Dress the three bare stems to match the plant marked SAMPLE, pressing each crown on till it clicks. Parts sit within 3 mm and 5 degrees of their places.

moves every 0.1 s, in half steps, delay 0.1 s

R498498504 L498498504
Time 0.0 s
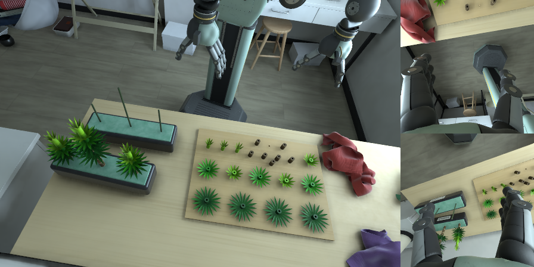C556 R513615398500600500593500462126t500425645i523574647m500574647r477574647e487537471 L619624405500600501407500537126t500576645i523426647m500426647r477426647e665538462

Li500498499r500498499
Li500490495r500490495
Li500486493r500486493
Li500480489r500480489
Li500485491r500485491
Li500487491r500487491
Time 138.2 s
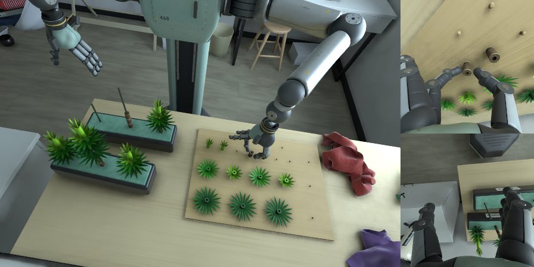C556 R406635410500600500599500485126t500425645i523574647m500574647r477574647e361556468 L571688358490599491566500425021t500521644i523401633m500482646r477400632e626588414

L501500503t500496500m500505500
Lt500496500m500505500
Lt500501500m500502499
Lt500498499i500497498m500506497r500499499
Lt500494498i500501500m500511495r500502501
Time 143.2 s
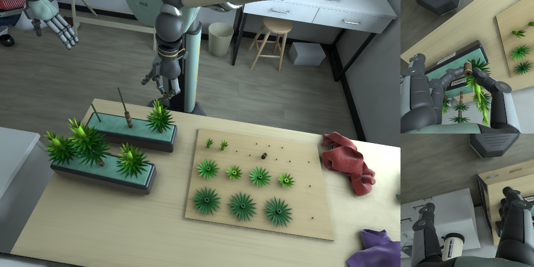C556 R376635446500600500595500468126t500425645i523574647m500574647r477574647e342556511 L479640390492599489578500437011t500517644i523417643m500488646r477413641e553548402

L378478506499474502500e372480489
L377482502499474502500t500492497i500501500m500510497e371488497
L379486498499474502500e373498502
L381492493499476502500e374506509
L386500482499480502500i500503501m500511496e379514513
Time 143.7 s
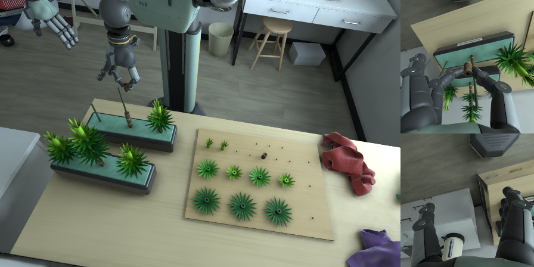C556 R376635446500600500595500467126t500425645i523574647m500574647r477574647e342556511 L445635391495599488591500459011t500516644i523418643m500487646r477413641e518545403

L399510472499484502500e391522516
L424518465i500504501m500512495
L449522463499498502500
L477520468
L493514480
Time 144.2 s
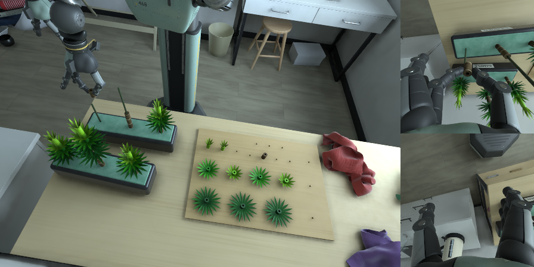C556 R376635446501600500595500467126t500425645i523574647m500574647r477574647e342556511 L422640383496599488595500468011t500516644i523423645m500487646r477413641e497552406

L501506492
L503500499
hold
hold
hold
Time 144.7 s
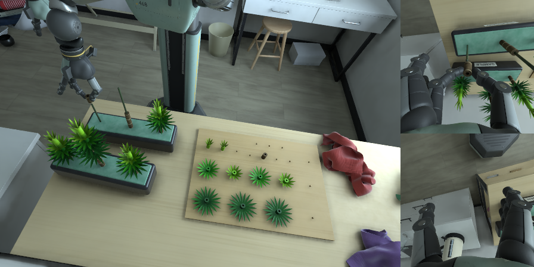C556 R376635447501600500595500468126t500425645i523574647m500574647r477574647e342556511 L422641381495599487595500468011t500516644i523423645m500487646r477413641e497552405

hold
hold
L506498501
hold
hold
hold
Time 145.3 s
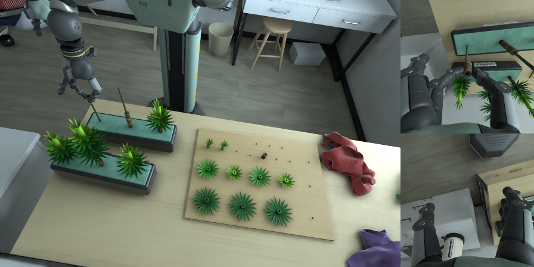C556 R376635446501600500595500467126t500425645i523574647m500574647r477574647e342556511 L422641381495599487595500468011t500516644i523423645m500487646r477413641e498552405

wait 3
L501500503
L499504506501500503500
L499506506500500504500
L500506504500498504500
L501508503
L501510503501500503500
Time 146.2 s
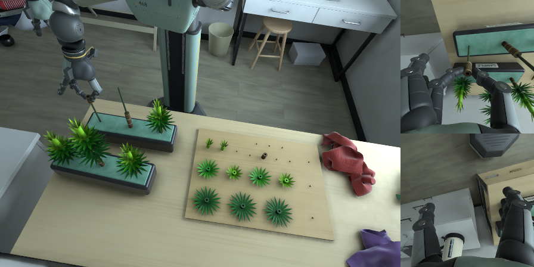C556 R376635446501600500595500467126t500425645i523574647m500574647r477574647e342556511 L422643381493599488595503468011t500516644i523423645m500487646r477413641e499554404

L502508501
L504508502
L504508502
L504508502
L504506502
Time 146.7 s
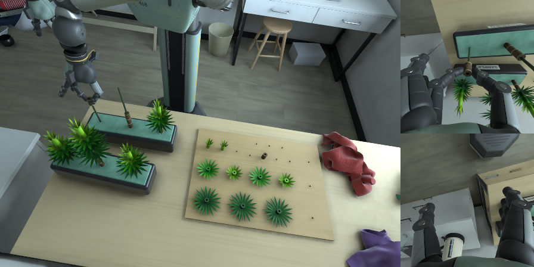C556 R376635446501600500595500467126t500425645i523574647m500574647r477574647e342556511 L421646381492599488595504468011t500516644i523423645m500487646r477413641e499555403

hold
hold
hold
L504506502
L502518501
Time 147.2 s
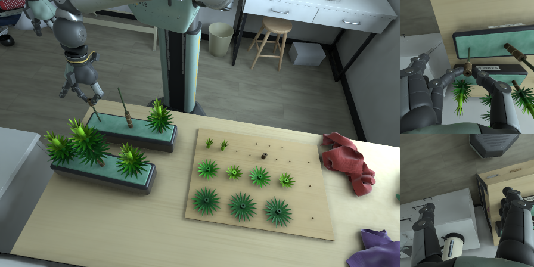C556 R376635446501600500595500467126t500425645i523574647m500574647r477574647e342556511 L422647381492599488595504468011t500516644i523423645m500487646r477413641e499556402

L502534501
L502546501
L503554503e491528490
L502556501499500502500e491528492
L502556501
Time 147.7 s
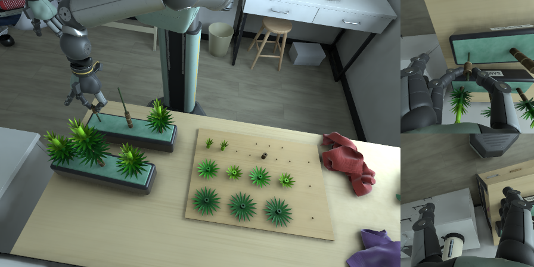C556 R376635446501600500595500467126t500425645i523574647m500574647r477574647e342556511 L421660381492599488595504468011t500516644i523423645m500487646r477413641e497562400

L502550501
L501542503
L501532503
L502520501
L504512502
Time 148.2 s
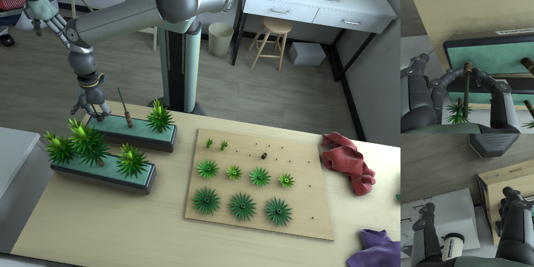C556 R376635446500600500595500468126t500425645i523574647m500574647r477574647e342556511 L421670381492599488595504468011t500516644i523423645m500487646r477413641e496569398

L503506503
hold
L502498501
hold
Lt500495499m500509497
Lt500498499m500503499r500499500
L502496501t500501500m500499500
hold
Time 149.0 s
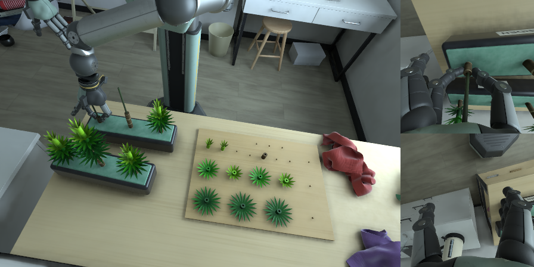C556 R376635446501600500595500467126t500425645i523574647m500574647r477574647e342556511 L421671381492599488595504468012t500517644i523423645m500487646r477413641e496569398

L503496503t500501500m500499500
L505492509m500499500
L507482514t500503500i500497499m500496500
L504464515t500506500i500490495m500494500r500494496
L503444512t500502500i500487493m500497500r500490493
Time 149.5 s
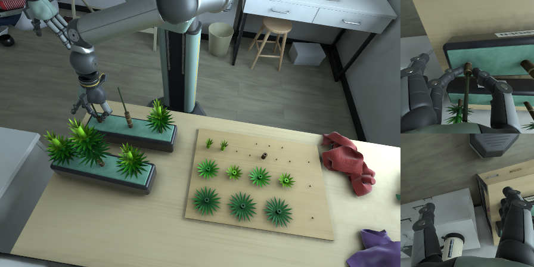C556 R376635446501600500595500467126t500425645i523574647m500574647r477574647e342556511 L422668383492599488595504468018t500519644i523421644m500484647r477412641e497567398

L505418509t500503500i500483490m500497500r500490492e508452517
L508398506t500499500i500482488m500499500r500490491e515440522
L514382502m500499500e520436524
L524378495m500501500r500492493e527438524
L538380483m500501500e535438526
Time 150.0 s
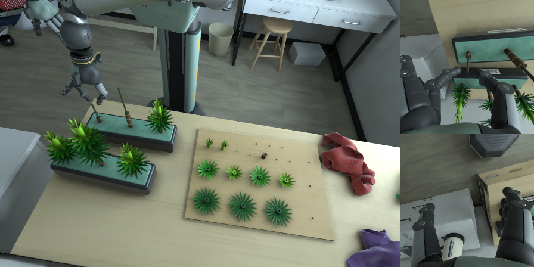C556 R376635447501600500595500467126t500425645i523574647m500574647r477574647e342556511 L424643384491599488595504468023t500521644i523398630m500480647r477403634e503551403

L550390474r500496496e540432533
L564408462501502498500r500498498e546440531
L574428454
L587456444r500498498
L597478435499500497500r500497497
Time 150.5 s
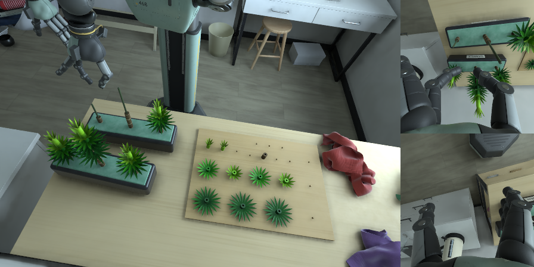C556 R376635447501600500595500467126t500425645i523574647m500574647r477574647e342556511 L439618374492599488594504467022t500521644i523397629m500481647r477400631e519538408

L605500434
L606518437e566508487
L607534437e566514487
L605542438498502499500e565530480
L603550442499502497500
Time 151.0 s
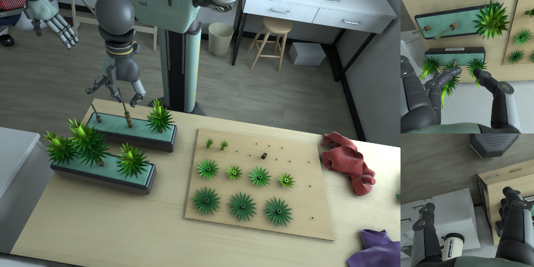C556 R376635446501600500595500467126t500425645i523574647m500574647r477574647e342556511 L467622356493599488594503467022t500521644i523397629m500481647r477400631e538541404

L602556444
L600558445
L599560447498500499500
L597564446e547550481
L592566448499502497500e542560479
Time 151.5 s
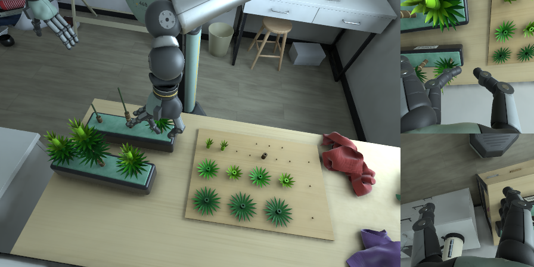C556 R376635446501600500595500467126t500425645i523574647m500574647r477574647e342556511 L493638340494599488594502466022t500521644i523397629m500481647r477400631e553553400

L591572445e535566478
L586574446e526562481
L581578443498500499500e518570479
L572582444e506572476
R501498503 L559586445e488576473
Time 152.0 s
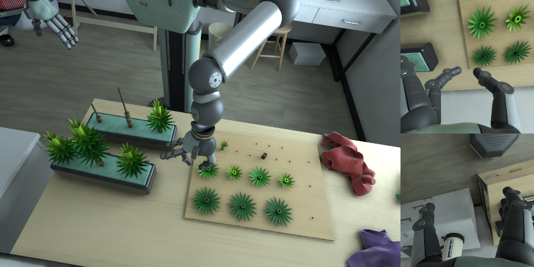C556 R377635446500600500595500467126t500425645i523574647m500574647r477574647e342556511 L516659324494599488594501465022t500521644i523397629m500481647r477400631e560571394

L547586446498500499500
L531580454
L513562464
L503542477e467542486
L498524488e478534491
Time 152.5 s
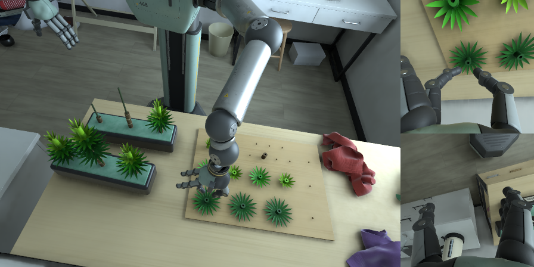C556 R377635446500600500595500468126t500425645i523574647m500574647r477574647e342556511 L525680312495599488594501465022t500521644i523397629m500481647r477400631e552586389

L499510497498500499500
hold
L499498502
hold
hold
hold
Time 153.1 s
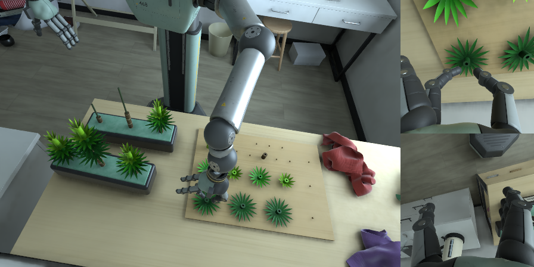C556 R377635446500600500595500467126t500425645i523574647m500574647r477574647e342556511 L525682310495599487594500465022t500521644i523397629m500481647r477400631e551588388

hold
L498498504
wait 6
L500504504
L500512504
L500524504
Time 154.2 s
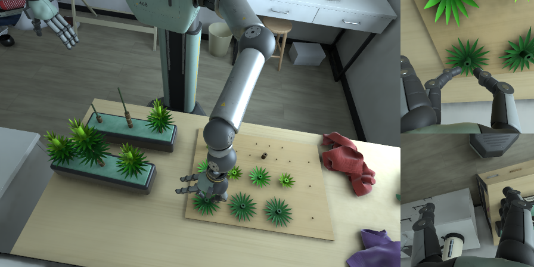C556 R377635446500600500595500467126t500425645i523574647m500574647r477574647e342556511 L524683311495599487594500465022t500521644i523397629m500481647r477400631e551589388

L501528503m500502500r500497498
L501524503t500496501m500505500
L501514503
Lt500496500m500505500
L501502503t500495500m500505500
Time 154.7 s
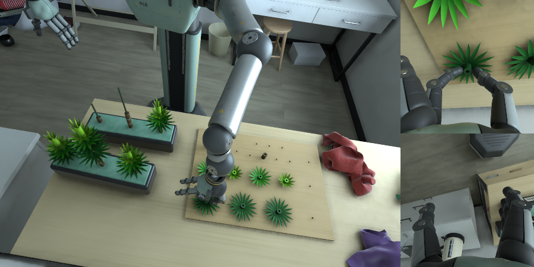C556 R377635446500600500595500467126t500425645i523574647m500574647r477574647e342556511 L524689311495599487594500465015t500518645i523397629m500485647r477398629e550592388

Lt500495500m500505500
Lt500498499m500503499
Lt500496498i500502501m500508496r500503502
Lt500493497i500505504m500512494r500506505
Lt500492496i500506505m500513494r500506505
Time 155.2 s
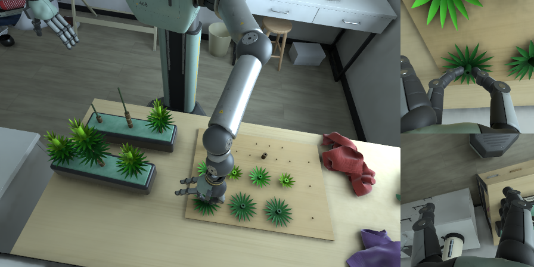C556 R377635446500600500595500467126t500425645i523574647m500574647r477574647e342556511 L524689311495599487594500465011t500516645i523399630m500488646r477399630e550592388

Lt500491497i500506505r500506505
L503490503i500506505r500506505
L505478504i500506505r500507505
L498460510i500507505r500507504
L486444522i500506504r500507504
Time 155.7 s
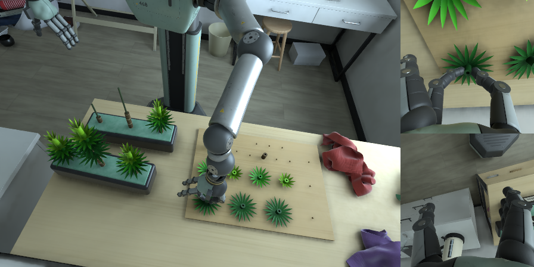C556 R377635446500600500595500467126t500425645i523574647m500574647r477574647e342556511 L525687311495599487594500465010t500516645i523407637m500488646r477408638e552590388

L474422535i500503502r500507504
L466402544i500503502r500507504
L460390548i500503502r500507504
L457386549i500502501r500506503e504436515
L450384550e492422518
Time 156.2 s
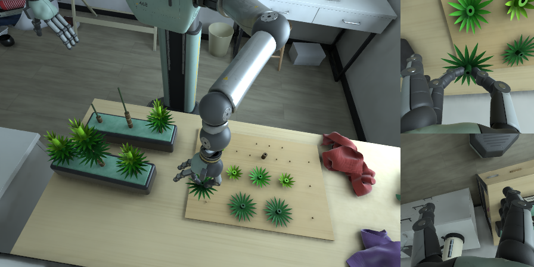C556 R377635447500600500595500467126t500425645i523574647m500574647r477574647e342556511 L517663321495599486594500465010t500516645i523413641m500488646r477419644e560575393

L446386551e479418519
L439390552i500502501m500512495r500502501e469418522
L432396551502498501500e460420522
L423400552e448420525
L417408551501498498500i500503501e439428526
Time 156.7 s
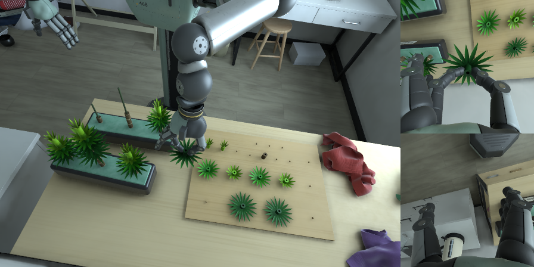C556 R377635446500600500595500467126t500425645i523574647m500574647r477574647e342556511 L500633334495599486594500466010t500516645i523415642m500488646r477422645e553552400

L410420553e430434526
L401428553e424444526
L394440555i500504502e416450527
L389454555e412464523
L385468555e410480518
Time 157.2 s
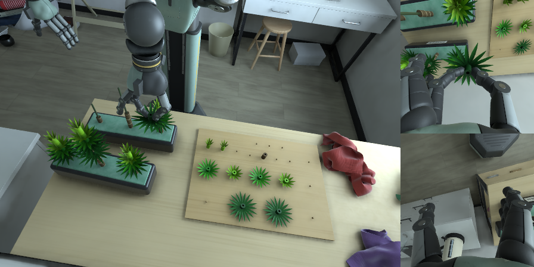C556 R376635446500600500595500467126t500425645i523574647m500574647r477574647e342556511 L474614348497599486594499466010t500516645i523419644m500488646r477423645e532537407

L381482553e405486523
L381498553499498502500e404492522
L386514553e407508514
L391534556e411522505
L400554555500500500500
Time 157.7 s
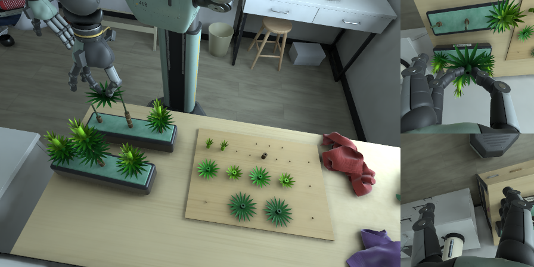C556 R376635447500600500595500467126t500425645i523574647m500574647r477574647e342556511 L441613363497599486595498468010t500516645i523422645m500488646r477423645e508537413

L415572555
L433586554
L456590553
L477580544
L492558534
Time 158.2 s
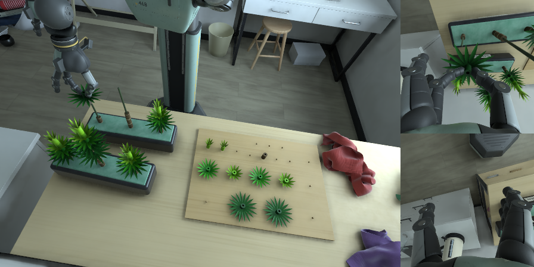C556 R376635446501600500595500467126t500425645i523574647m500574647r477574647e342556511 L422635378498599486595498468010t500516645i523422645m500488646r477423645e495548409

L501538524
L503518512
hold
L503500503
hold
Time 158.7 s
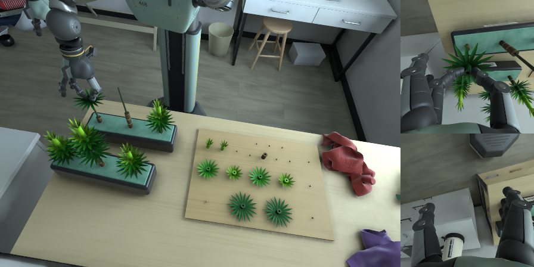C556 R376635447501600500595500468126t500425645i523574647m500574647r477574647e342556511 L422642382497599486595498468010t500516645i523422645m500488646r477423645e495550407

hold
hold
L504498500
L507498499
hold
hold
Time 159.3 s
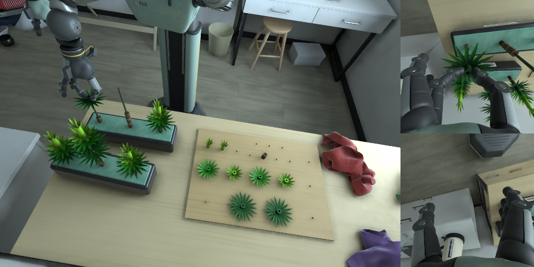C556 R376635447501600500595500467126t500425645i523574647m500574647r477574647e342556511 L422642381497599486595498467010t500516645i523422645m500488646r477423645e496550407

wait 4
L502500501
L499504502
L499508502503500499500
L500508500e487504505
L500508500
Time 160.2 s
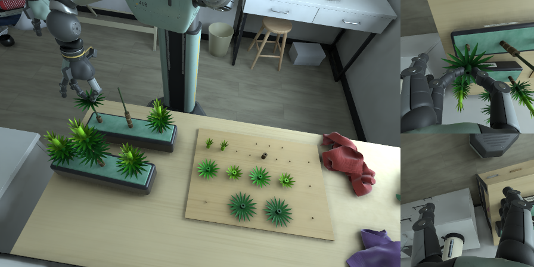C556 R376635447501600500595500467126t500425645i523574647m500574647r477574647e342556511 L422644381498599487595498468010t500516645i523422645m500488646r477423645e494551408

L502508501
L504508502
L504508502
L502508501
L502510501
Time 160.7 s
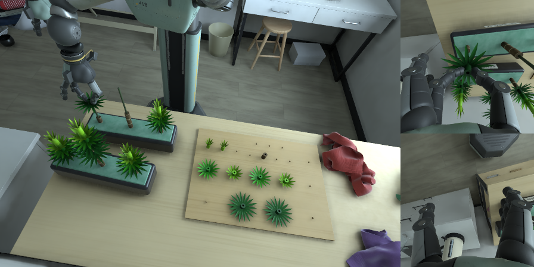C556 R376635446500600500595500467126t500425645i523574647m500574647r477574647e342556511 L421646381498599487595498467010t500516645i523422645m500488646r477423645e494552407

hold
L503502503
L503498503500500500500
L502498501
hold
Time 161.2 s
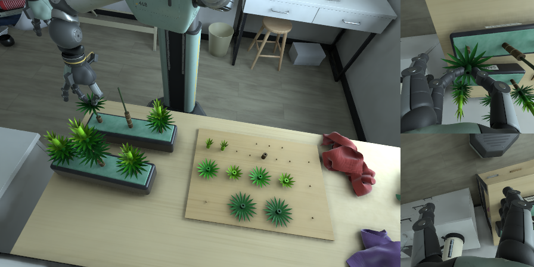C556 R376635447501600500595500467126t500425645i523574647m500574647r477574647e342556511 L421648381498599487595498467010t500516645i523422645m500488646r477423645e494553407

hold
L504506502
L504516502
L502532501
L502544501
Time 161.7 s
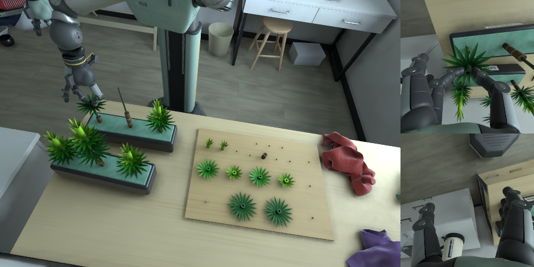C556 R376635447501600500595500467126t500425645i523574647m500574647r477574647e342556511 L421650381498599487595498468010t500516645i523422645m500488646r477423645e493555406

L504550502
L504548502497500501500
L502540501
L501530503
L502520501
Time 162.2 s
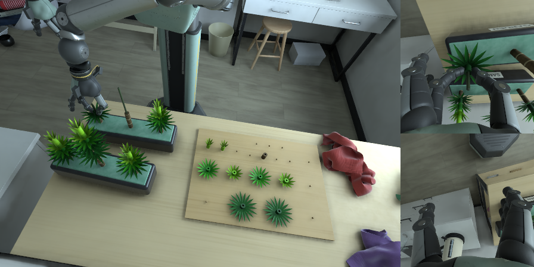C556 R376635446501600500595500467126t500425645i523574647m500574647r477574647e342556511 L421663381498599486595498468010t500516645i523422645m500488646r477423645e492562403

L502512501
L502504501
Lt500491496i500501500m500511496
hold
hold
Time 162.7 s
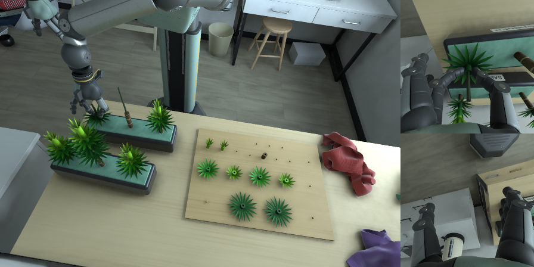C556 R376635447501600500595500468126t500425645i523574647m500574647r477574647e342556511 L421665381498599486595498468010t500516645i523423645m500488646r477423645e491563403

L502498501t500496498m500506498
L502496501t500500501i500499500m500501500
Lt500501500m500499500
L504496502
L505488504t500501499m500499499
L507478509t500501500m500499500e504482506
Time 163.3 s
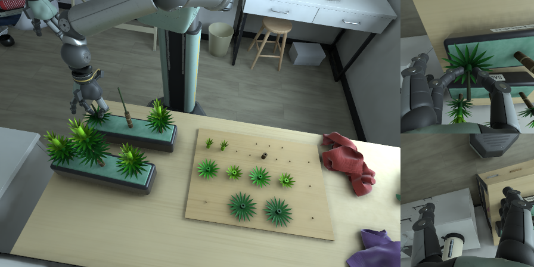C556 R376635447501600500595500467126t500425645i523574647m500574647r477574647e342556511 L421664381498599486595498467013t500518645i523422645m500486647r477423645e492562403

L518470519t500505500m500496500
L534468528t500502500m500498500
L556462537t500502500i500493497m500496500r500493496
L578456540i500486492m500498500r500486492
L597450537i500483489r500481488
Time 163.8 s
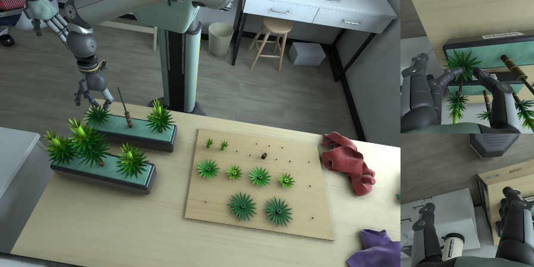C556 R376635447501600500595499467126t500425645i523574647m500574647r477574647e342556511 L430656388497599486595498467020t500520645i523418644m500483646r477420644e504553401

L611448530i500486490m500499500r500484490e603454499
L618448520i500489491r500488491e611458504
L620452510i500492494r500493495e617470507
L622458500r500496497e621480513
L625462493r500498498e625488519
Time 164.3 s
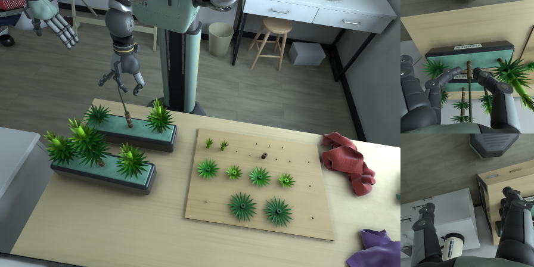C556 R376635447501600500595499467126t500425645i523574647m500574647r477574647e342556511 L460643393497599486595498467021t500521645i523399630m500482646r477399630e536544403

L626468486e629498525
L628472481502500501500r500499499e626508532
L627482474r500496496e622520535
L625492469501502498500r500496496e611530535
L622510463501502498500e602546531
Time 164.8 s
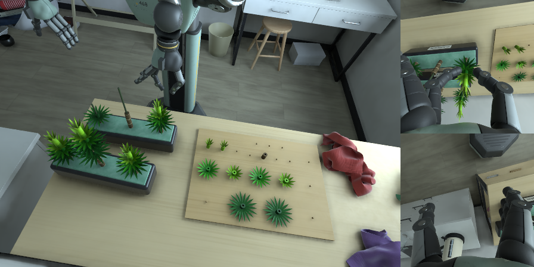C556 R377635447501600500595500467126t500425645i523574647m500574647r477574647e342556511 L494636387496599487594500467021t500521645i523398630m500482646r477400631e571547411

L618524457r500498498e592556529
L606544450e572558520
L594560443r500498498e556560511
L579574434498500499500e534554502
L565582425e515546491
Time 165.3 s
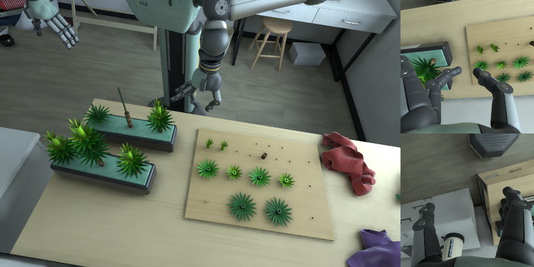C556 R377635446500600500595500467126t500425645i523574647m500574647r477574647e342556511 L522646373495599487594500466021t500521645i523398630m500482646r477401633e590563416

L547586420498502499500e501548477
L534588417r500497498e488556462
L518586417e474558454
L503584421r500496496e462552451
L486572435r500497497e453540452
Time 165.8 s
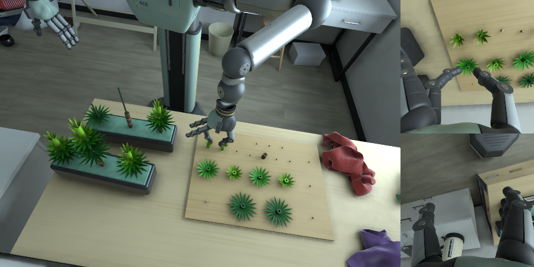C556 R377635446500600500595500467126t500425645i523574647m500574647r477574647e342556511 L532670351495599488594500465021t500521645i523398630m500482646r477400632e586577407

L479556452e453526458
L478536469e466514472
L486522483e474510480
L492508494
hold
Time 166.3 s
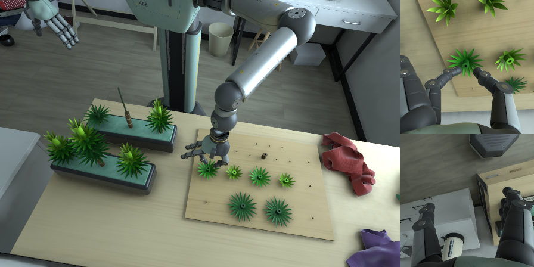C556 R377635446500600500595500468126t500425645i523574647m500574647r477574647e342556511 L528682342495599487594500465021t500521645i523398630m500482646r477398629e578581400

hold
hold
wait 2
L499498502
L497498501
hold
